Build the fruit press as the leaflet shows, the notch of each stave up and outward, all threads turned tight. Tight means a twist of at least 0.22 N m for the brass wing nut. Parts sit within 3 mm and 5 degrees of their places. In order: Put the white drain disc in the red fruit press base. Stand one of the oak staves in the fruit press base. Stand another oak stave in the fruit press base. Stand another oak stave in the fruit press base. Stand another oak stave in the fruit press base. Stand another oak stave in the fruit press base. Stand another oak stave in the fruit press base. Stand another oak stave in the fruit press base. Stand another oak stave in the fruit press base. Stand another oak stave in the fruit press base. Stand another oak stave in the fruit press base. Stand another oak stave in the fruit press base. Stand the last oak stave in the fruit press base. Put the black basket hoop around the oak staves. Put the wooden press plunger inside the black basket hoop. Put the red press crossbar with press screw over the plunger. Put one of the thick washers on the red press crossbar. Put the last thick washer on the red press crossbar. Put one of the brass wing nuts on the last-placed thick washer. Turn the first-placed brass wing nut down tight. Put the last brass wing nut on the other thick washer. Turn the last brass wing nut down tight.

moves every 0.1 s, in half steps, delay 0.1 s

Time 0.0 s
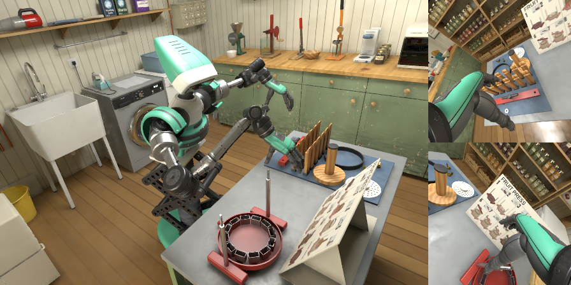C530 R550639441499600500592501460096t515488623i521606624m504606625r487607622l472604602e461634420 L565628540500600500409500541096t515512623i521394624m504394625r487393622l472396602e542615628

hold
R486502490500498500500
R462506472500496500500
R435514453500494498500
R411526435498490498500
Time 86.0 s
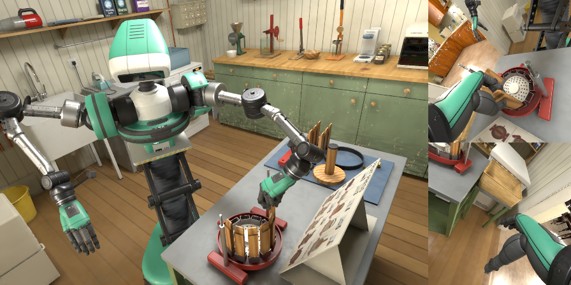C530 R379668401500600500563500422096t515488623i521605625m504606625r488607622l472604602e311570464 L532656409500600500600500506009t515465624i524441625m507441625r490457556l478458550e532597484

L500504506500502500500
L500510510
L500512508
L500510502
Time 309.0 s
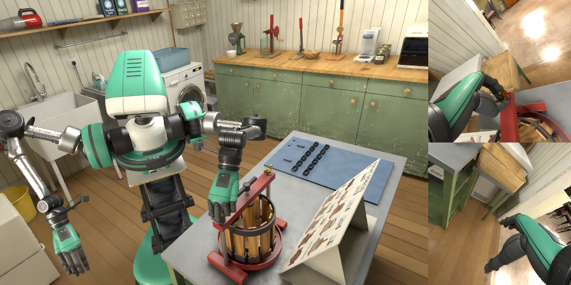C530 R362694401500600500559500419096t515488623i521605625m504606625r488607622l472604602e305587464 L491638384500600500537501593009t517468624i524443625m507445624r491459558l478460552e530620479

L498496500m499505498
L500494500
L500490500r500498499
hold
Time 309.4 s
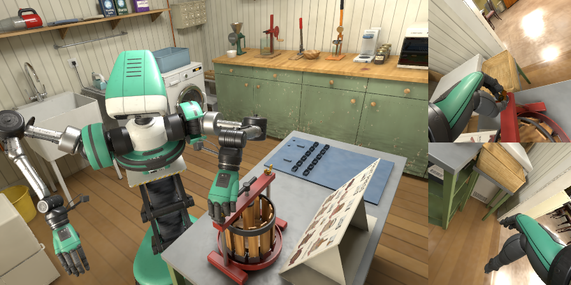C530 R362694401500600500559500419096t515488623i521605625m504606625r488607622l472604602e305587464 L491638384500600500537500593009t517468624i524443625m506445625r490459557l478459551e530620478

hold
Lt499489497i499507498m500503498
Lt500496499i500502499m500501499
Lt501501500i500499500m500499500r500501500
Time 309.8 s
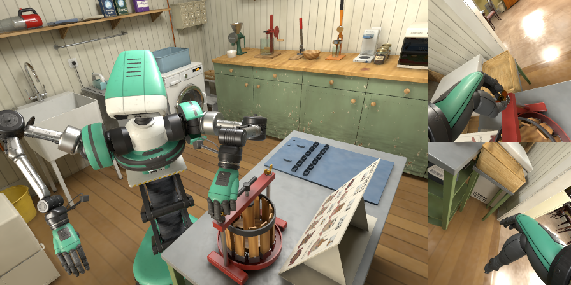C530 R362694401500600500559500419096t515488623i521605625m504606625r488607622l472604602e305587464 L491636384500600499537501593009t516468624i524443625m506444625r490457556l478459551e530620478

Lt501501500i500498500
L500500502t500502500i499498500m500498500
Lt500502500i500498500m500498500
Lt500506500i500493500m500492500r500500501l500501501
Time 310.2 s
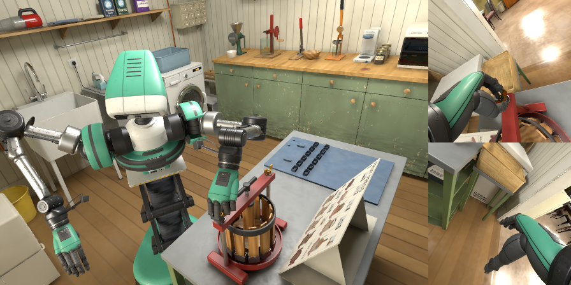C530 R362694401500600500559500419096t515488623i521605625m504606625r488607622l472604602e305587464 L491637384500600500537500593014t517470624i524440625m506443625r490458556l478459551e530620478

Lt499511500i500488500m500486500r500501502l501502503
L500500500t499510500i500487500m500485500r500501506l501502505
Lt499505500i500492500r500501504
hold
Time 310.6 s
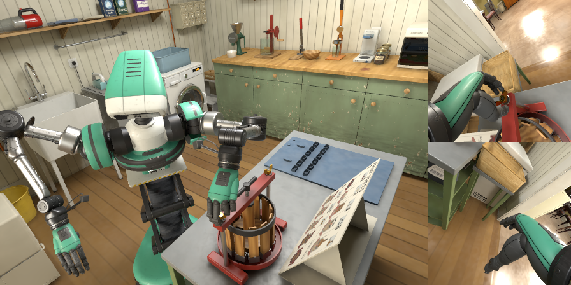C530 R362694401500600500559500419096t515488623i521605625m504606625r488607622l472604602e305587464 L491637384500600500537500593037t516480624i524428625m506428625r490459560l479461555e530620478

Lr500500502l500500502
hold
L498500494r500500502l500500502
L496500486r500500502e492490488
L508498478500492500500r500500502l501500502
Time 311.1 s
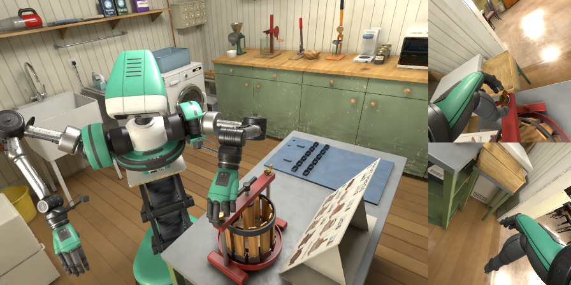C530 R362694401500600500559500419096t515488623i521605625m504606625r488607622l472604602e305587464 L491637383500600500537500593040t515481624i524426625m506426625r490459563l478461558e529619477

L522498474500484500500r500500502
L522500470500482500500l500500501
L512500466500482500500
L496500464500482498500t498498500
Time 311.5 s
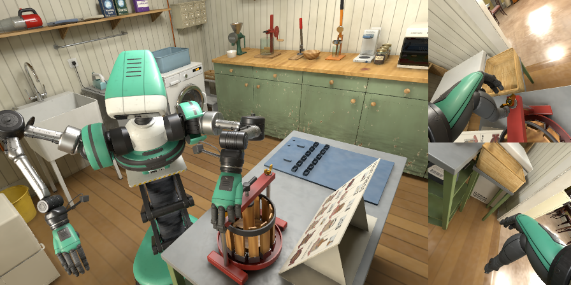C530 R362694401500600500559500419096t515488623i521605625m504606625r488607622l472604602e305587464 L494637378500600500529500596042t517483624i524426625m506426625r490459566l479461560e527618475

L482500470498482498500t498496500
L472500482498480500500
L466500494500480500500t500495500
L468500508500482500500t502495500
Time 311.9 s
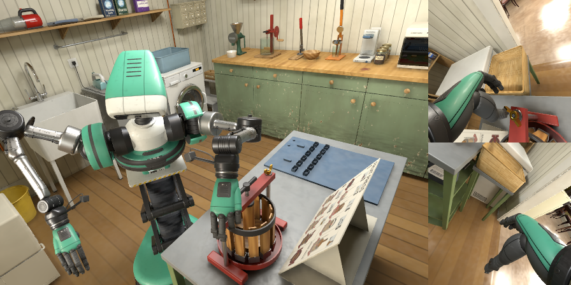C530 R362694401500600500559500419096t515488623i521605625m504606625r488607622l472604602e305587464 L491637372500600500515500599043t513483624i524426625m506426625r490459566l478461560e524617471

L472500522500482500500t504496500
L482500534500482500500t505498500
L496500538500480500500t505501500
L514502538500480500500t504503501e520492528
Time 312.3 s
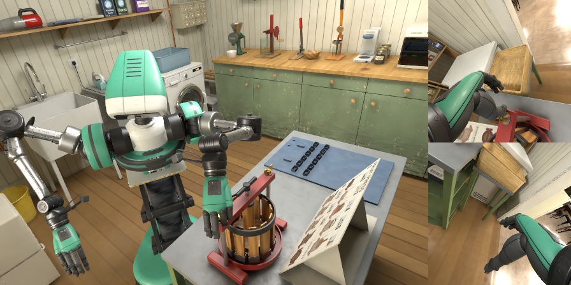C530 R362694401500600500559500419096t515488623i521605625m504606625r488607622l472604602e305587464 L486637375500600500502500600035t513476624i524426625m506426625r490459566l478461560e524616472

L528502532500482500500t503505501
L536500520500482500500t501506501
L542500507500482500500t499506500
L540500492502480500500t496505500
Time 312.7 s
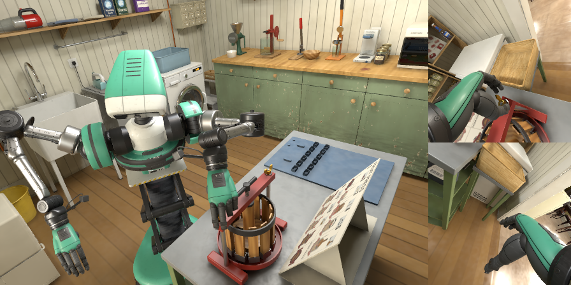C530 R362694401500600500559500419096t515488623i521605625m504606625r488607622l472604602e305587464 L491637381500600499488501599037t520478625i524426625m506426625r490459566l478461560e528615477

L536500480502480500500t494504500
L524498470500482500500t493501500
L512500466498482500500t494498499
L496500466500482498500t496495499
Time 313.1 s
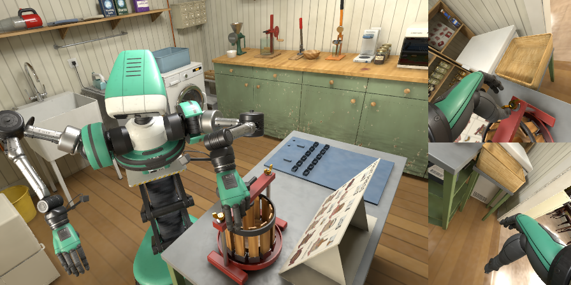C530 R362694401500600500559500419096t515488623i521605625m504606625r488607622l472604602e305587464 L498637378499600500474500596046t517487625i524426625m506426625r490459566l478461560e527614475

L482500472500482498500t498493499
L472498482498482500500t501492500
L466498496498482500500t503492500
L466500512500482500500t505494500
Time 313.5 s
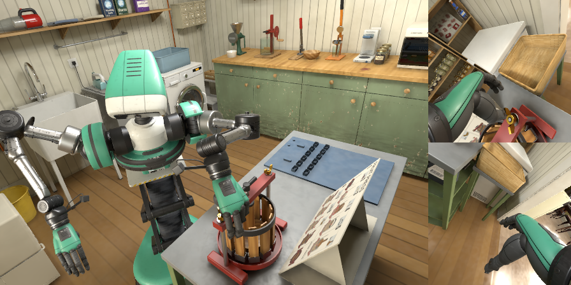C530 R362694401500600500559500419096t515488623i521605625m504606625r488607622l472604602e305587464 L495637372500600499459500591041t509482624i524426625m506426625r490459566l478461560e521612469

L468502524500480500500t507497500e496488498
L480502534500480500500
L494502540502482500500t506504501
L512500540502482500500t503506501
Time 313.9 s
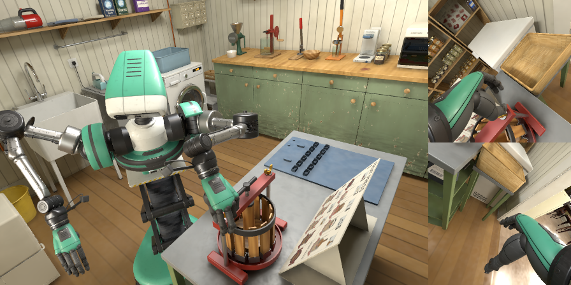C530 R362694401500600500559500419096t515488623i521605625m504606625r488607622l472604602e305587464 L490637376500600499448501586033t515474623i524426625m506426625r490459566l478461560e521611469

L526500534500482500500t501506501
L534500522500482500500t498506501
L540500510500480500500t496505500
L540500496502480500500t494503500
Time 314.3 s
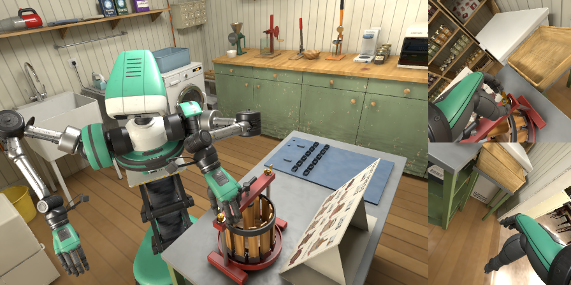C530 R362694401500600500559500419096t515488623i521605625m504606625r488607622l472604602e305587464 L494637383500600499437500578039t521480625i524426625m506426625r490459566l478461560e524611473

L536500484502482500500t493500500
L524500472500482500500t494497500
L510500466500482498500t496494499
L492500468500482498500t498492499
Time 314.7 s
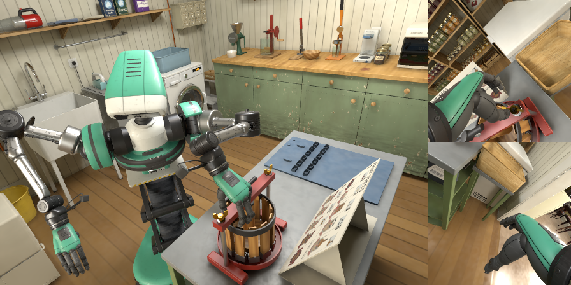C530 R362694401500600500559500419096t515488623i521605625m504606625r488607622l472604602e305587464 L501637380499600500427500568047t514487625i524426625m506426625r490459566l478461560e522611471

L480498474498482500500t501492499e466486470
L470498484498482500500t504493500
L464500496500482500500t507494500
L462502510500484500500t508498501
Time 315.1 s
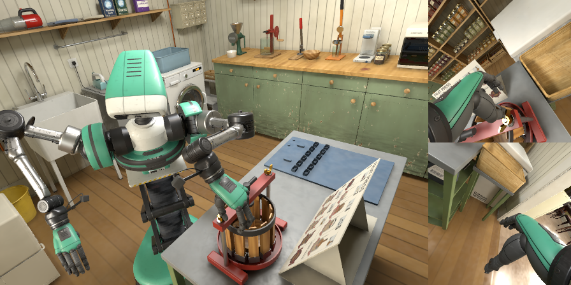C530 R363694401500600500559500419096t515488623i521605625m504606625r488607622l472604602e305587464 L498637375500600500417500556037t509477623i524426625m506426625r490459566l478461560e514609463

L468502522500488500500t507502501
L478500532t504504501
L492500538t502506501
L508500538t499506500
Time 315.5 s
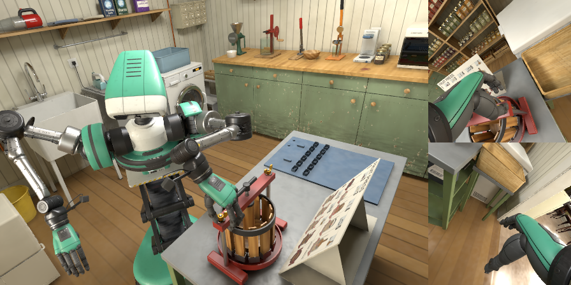C530 R362694401500600500559500419096t515488623i521605625m504606625r488607622l472604602e305587464 L492637379500600500414500550034t518475624i524426625m506426625r490459566l478461560e514609463

L522502532t498506500
L532500520t496505500
L536500508t495504500
L536500492t494501500
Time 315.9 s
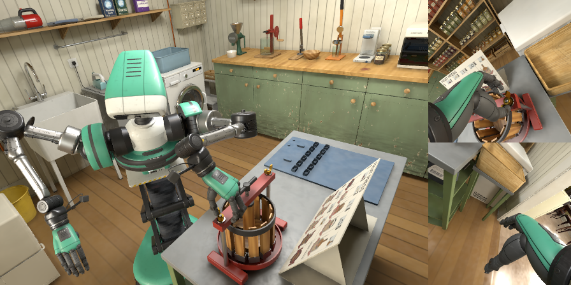C530 R362694401500600500559500419096t515488623i521605625m504606625r488607622l472604602e305587464 L496637385500600499414500550042t520482624i524426625m506426625r490459566l478461560e520610468

L534500480t494498500
L522500468t495495500e486492488
L508500462t497493500
L492500464t500491499
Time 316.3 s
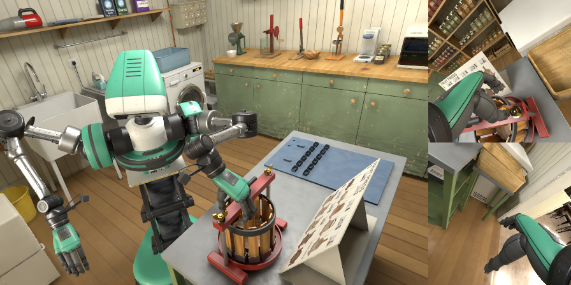C530 R362694401500600500559500419096t515488623i521605625m504606625r488607622l472604602e305587464 L502638381499600500414499550047t512488625i524426625m506426625r490459566l478461560e519610468

L480500470t503492499
L470500480t506493500
L462500492t507495500
L460502508t507499501
